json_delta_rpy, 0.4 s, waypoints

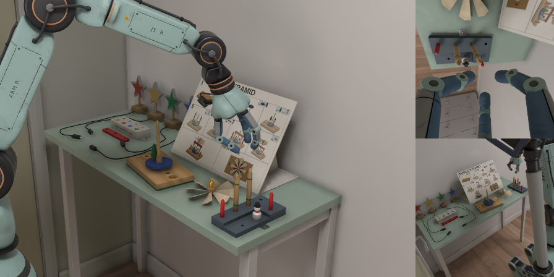R 498 -267 191, 32 -21 -92, 83 -40 38, 35, tips 0 -25 146, 22 13 147, -22 13 146. Base. Camera -440 -1146 724, 63 68 -38, 74 -67 2

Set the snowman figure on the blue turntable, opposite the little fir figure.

{"arm": {"position": {"x": -9.7, "y": -57.8, "z": -47.2}, "rotation": {"roll": 6.4, "pitch": -3.1, "yaw": -4.1}, "thumb": {"thumb_x": 0.0, "thumb_y": -0.1, "thumb_z": 0.0}, "index": {"index_x": 0.1, "index_y": 0.0, "index_z": 0.0}, "middle": {"middle_x": -0.1, "middle_y": 0.0, "middle_z": 0.0}}}
